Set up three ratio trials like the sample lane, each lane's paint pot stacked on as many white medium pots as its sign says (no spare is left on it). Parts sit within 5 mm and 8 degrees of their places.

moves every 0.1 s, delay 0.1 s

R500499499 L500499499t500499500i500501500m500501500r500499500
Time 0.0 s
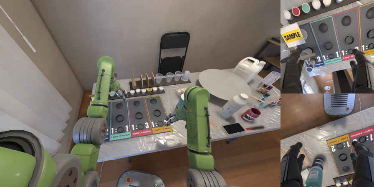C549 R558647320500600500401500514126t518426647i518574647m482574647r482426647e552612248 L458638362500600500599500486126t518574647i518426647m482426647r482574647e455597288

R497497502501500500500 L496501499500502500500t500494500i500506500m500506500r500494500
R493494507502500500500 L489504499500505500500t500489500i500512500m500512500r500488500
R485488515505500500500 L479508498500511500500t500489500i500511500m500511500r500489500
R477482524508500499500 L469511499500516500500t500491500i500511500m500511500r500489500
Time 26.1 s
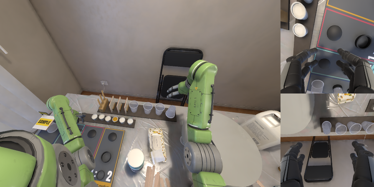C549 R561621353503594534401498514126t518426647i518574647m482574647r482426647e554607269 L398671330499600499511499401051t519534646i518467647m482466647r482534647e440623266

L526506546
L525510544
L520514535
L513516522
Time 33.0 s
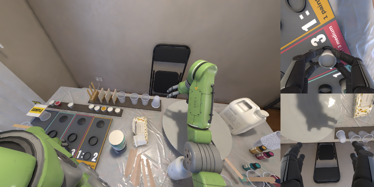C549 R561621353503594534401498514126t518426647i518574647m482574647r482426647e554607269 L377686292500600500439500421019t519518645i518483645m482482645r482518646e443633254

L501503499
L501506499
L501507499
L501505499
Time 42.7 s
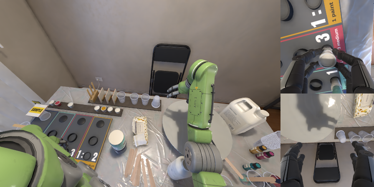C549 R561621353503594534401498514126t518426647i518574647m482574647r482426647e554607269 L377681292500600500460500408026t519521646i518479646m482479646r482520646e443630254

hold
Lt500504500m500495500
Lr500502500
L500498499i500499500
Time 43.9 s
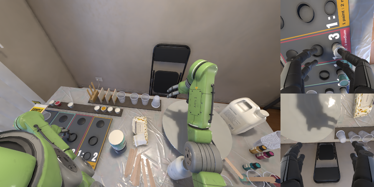C549 R561621353503594534401498514126t518426647i518574647m482574647r482426647e554607269 L382668305499600499464499407052t519534647i518466647m482466646r482534646e441623258

L523503554501495499500e492498522
L523504553501495499500e492497525
Re500499500 L522503554501495500500e493496528
L522503553501495500500
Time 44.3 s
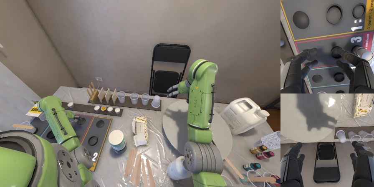C549 R561620353503594534401498514126t518426647i518574647m482574647r482426647e554606269 L392669330500600499472499404052t519534647i518466647m482466646r482534646e438621269

L523503554501495500500
L522503553501495500500
L522503554502495500500
L522504554502495500500
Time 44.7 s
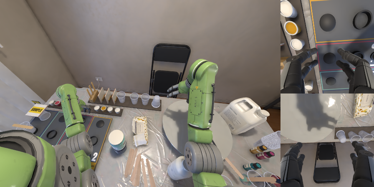C549 R561620353503594534401498514126t518426647i518574647m482574647r482426647e554606268 L400670349500600499478499402052t519534647i518466647m482466646r482534646e436618280

L522508552501495500500
L520511548501495500500
L514515534
L508516519502498500500
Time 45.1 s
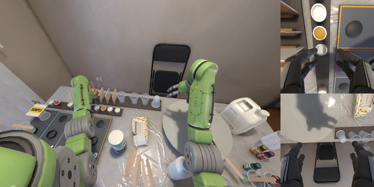C549 R561620352503594534401498514126t518426647i518574647m482574647r482426647e554606268 L409675371500600499485499401052t519534647i518466647m482466646r482534646e435612299

L503511506
hold
hold
L500499499
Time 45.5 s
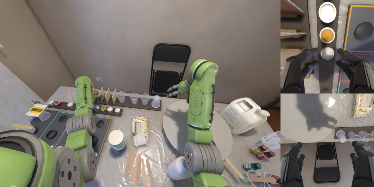C549 R561620352503594534401498514126t518426647i518574647m482574647r482426647e554606268 L410678373500600500486500401052t519534647i518466647m482466646r482534646e435613300

L500500500t500497500i500503500m500503500r500497500
L500505499t500492500i500509500m500508500r500492500
L500512497t500488500i500512500m500512500r500488500
L500518497t500488500i500512500m500512500r500488500
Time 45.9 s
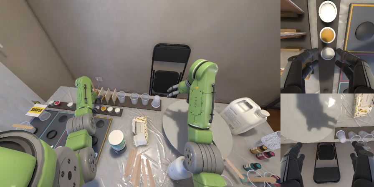C549 R561620352503594534401498514126t518426647i518574647m482574647r482426647e553606268 L410681373500600500486500401036t519526647i518474647m482473647r482527646e435614300

L500521498t500489500i500511500m500511500r500489500
L500517499t500496499i500506498m500505499r500495499
L500513498t500495498i500510496m500508497r500492497
L500506499m500507497r500493497
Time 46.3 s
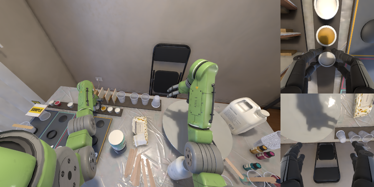C549 R561620352503594534401498514126t518426647i518574647m482574647r482426647e553606268 L410687373500600500486500401020t519518646i518482646m482481646r482519646e435616300

Li500505498m500505498
Lm500503499
L501500498i500504499
L500493498
L499484495
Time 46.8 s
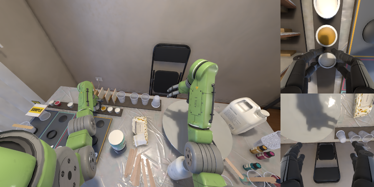C549 R561620352503594534401498514126t518426647i518574647m482574647r482426647e553606268 L410688373500600500486500401017t519517645i518483645m482483645r482517645e435616300

L494474484t499499499i500503499m500502499r500497499
L489471469t499500500i500502500m500501500r500498500
Re500499501 L484476457t500499499r500497499e501509468
L481483450t500498499i500504499m500503499r500496498
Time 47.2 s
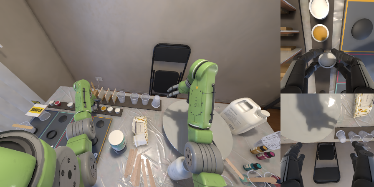C549 R561620352503594534401498514126t518426647i518574647m482574647r482426647e554606268 L407680367500600501486501401018t518517645i518483645m482483645r482518645e435616294

L479489447499500500500t500497499i500505499m500504499r500495498
L479490447i500505498
L479491447
L479492446
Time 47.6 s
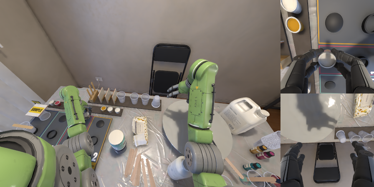C549 R561620353503594534401498514126t518426647i518574647m482574647r482426647e554606268 L399674347500600501486501401017t519517645i518483645m482483645r482517645e436620279

L479492446
L479491446
L479491446
L479492447
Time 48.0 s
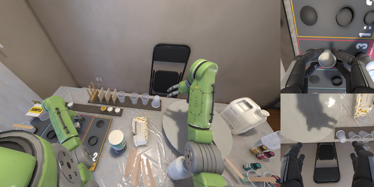C549 R561620353503594534401498514126t518426647i518574647m482574647r482426647e554606268 L391671325500600501486501401017t519517645i518483645m482483645r482517645e439621266

L479492447
L479492448
L481494452
L484497459
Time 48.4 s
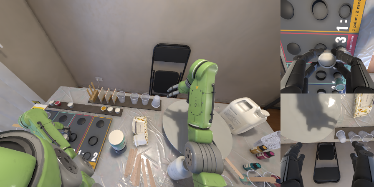C549 R561620353503594534401498514126t518426647i518574647m482574647r482426647e554606269 L382668304500600501486501401017t519517645i518483645m482483645r482517645e442621257

L490501473
L495505486
L498505495t500499499i500503499m500502499r500497499
Lt499500500i500501500m500501500r500499500
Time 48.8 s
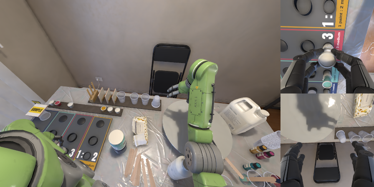C549 R561620353503594534401498514126t518426647i518574647m482574647r482426647e554606269 L377668293500600501486501401017t519517645i518483645m482483645r482517645e443622255

hold
Lt500499500r500498500
hold
L501502498
L501506498
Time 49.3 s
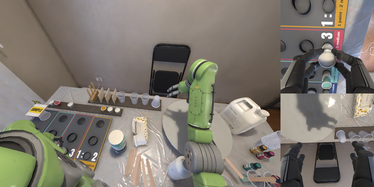C549 R561620353503594534401498514126t518426647i518574647m482574647r482426647e554606269 L377669292500600500486500401018t519517645i518483645m482482646r482518646e443622255

L500507499
L500505500
hold
L501500499
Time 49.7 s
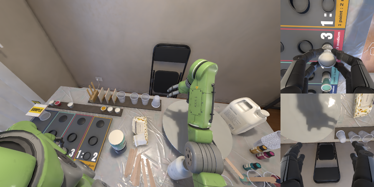C549 R561620353503594534401498514126t518426647i518574647m482574647r482426647e554606269 L377672292500600500486500401018t519517645i518483645m482482646r482518646e443623254

hold
hold
L500500499
Lt500499500i500501500m500501500r500499500
Lt500501500i500499500m500499500r500501500
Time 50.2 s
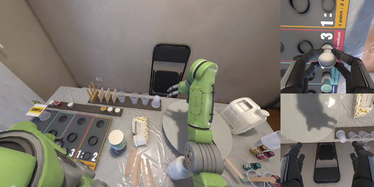C549 R561620353503594534401498514126t518426647i518574647m482574647r482426647e554606269 L377672292500600500486500401018t519517645i518483645m482482646r482518646e443623254

Lt500502500i500498500m500498500r500502500
Lt500503500i500497500m500497500r500502500
Lt500503500i500497500m500497500r500503500
Lt500506500i500494500m500494500r500506500
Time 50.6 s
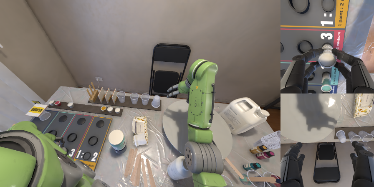C549 R561620353503594534401498514126t518426647i518574647m482574647r482426647e554606269 L377672292500600500486500401023t519520646i518481646m482480646r482520646e443623254

Lt500511501i500488501m500488501r500512501
Lt500511501i500488501m500488501r500511501
Lt500508501
Lr500504500
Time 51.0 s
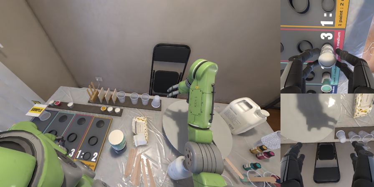C549 R561620353503594534401498514126t518426647i518574647m482574647r482426647e554606269 L377672292500600500486500401046t519531646i518469646m482469647r482531647e443623254

Li500498500
L500498499m500499500
L501492499
L501485499
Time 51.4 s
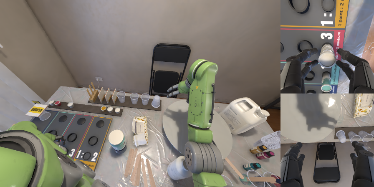C549 R561620353503594534401498514126t518426647i518574647m482574647r482426647e554606269 L377671292500600500486500401051t519533647i518467646m482467647r482534647e443623254

L500477500500499500500
L496472503500498500500
L486475512500497500500
L476482521500495500500
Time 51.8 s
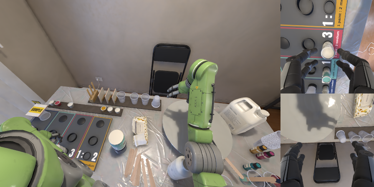C549 R561620353503594534401498514126t518426647i518574647m482574647r482426647e553606269 L376662293500600500488500401051t519534647i518467646m482466647r482534647e441619255

L468489529500492500500
L465492532500491500500
L465495533501492500500
L467497530501493501500
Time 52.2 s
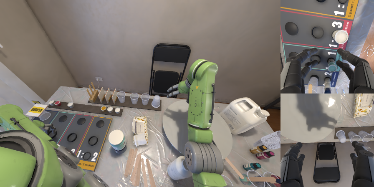C549 R561620353503594534401498514126t518426647i518574647m482574647r482426647e554606268 L363658305501600499499499400051t519534647i518467646m482466647r482534647e428613264

L475500523501494501500
L485502514501496501500
L494502506
L499501501
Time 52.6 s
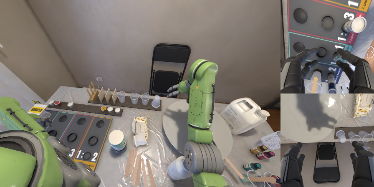C549 R561620353503594534401498514126t518426647i518574647m482574647r482426647e554606268 L354659314501600500506500400051t519534647i518466646m482466647r482534647e417609272

hold
hold
L500499499
B500505496
B500515489
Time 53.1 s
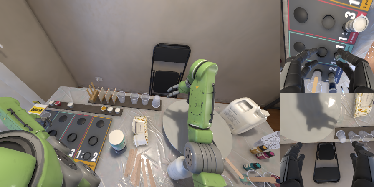C549 R561620353503594534401498514126t518426647i518574647m482574647r482426647e554606268 L353659314500600500506500400051t519534647i518466646m482466647r482534647e417610272

B500527480
B501538473
B501547468
B501553463
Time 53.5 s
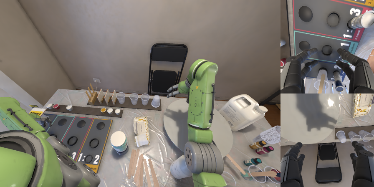C549 R560620353503594534401498514126t518426647i518574647m482574647r482426647e550606269 L352658314500600501506501400051t519534647i518467646m482466647r482534647e413610274

B501557459
B502559457
B502559458
B502555460
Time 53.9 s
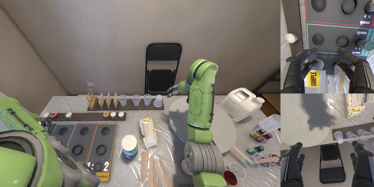C549 R561620353503594534401498514126t518426647i518574647m482574647r482426647e554606269 L353659314500600500506500400051t519534647i518467646m482466647r482534647e417610272

B502551463
B501544468
B501536475
B500525482
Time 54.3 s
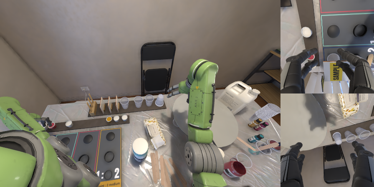C549 R561620353503594534401499514126t518426647i518574647m482574647r482426647e554606268 L354659314500600500506500400051t519534647i518466646m482466647r482534647e417610273

B500513490
hold
hold
hold
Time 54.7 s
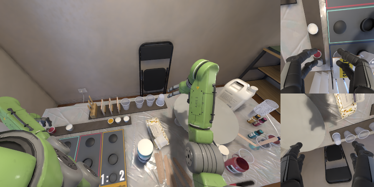C549 R562620352503594534401499514126t518426647i518574647m482574647r482426647e556606268 L354659314500600500506500400051t519534647i518466646m482466647r482534647e419610272

hold
hold
hold
hold
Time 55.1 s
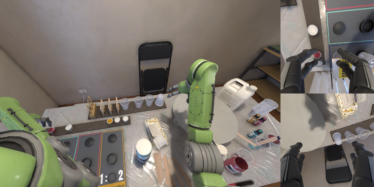C549 R560620353503594534401498514126t518426647i518574647m482574647r482426647e553606268 L353659314500600500506500400051t519534647i518467646m482466647r482534647e416610272

hold
hold
hold
L497493502
